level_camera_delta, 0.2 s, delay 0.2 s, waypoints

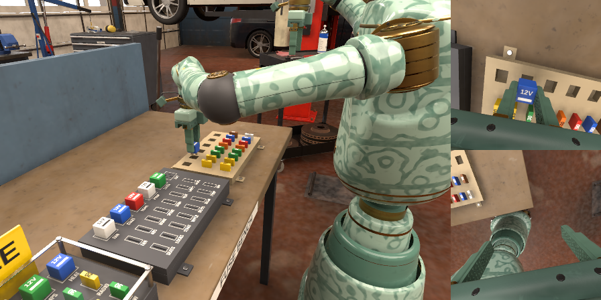R 239 127 1065, 0 100 0, 36 0 93, 110. L -98 364 793, 0 100 0, 36 0 93, 27. Base. Camera 427, 0 43 90, 100 1 0

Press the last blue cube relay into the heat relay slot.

R500500499 L483453459500500500473 B500500500
